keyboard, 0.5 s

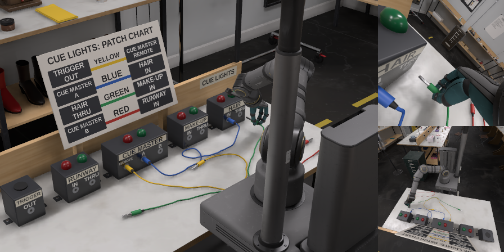R 245 1074 1834, -6 100 2, 77 4 63, 7, tips 13 30 104, 18 51 106, 3 48 105. Base. Camera 1120, 0 51 86, 100 0 0

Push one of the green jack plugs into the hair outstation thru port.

> a21 w23 x7
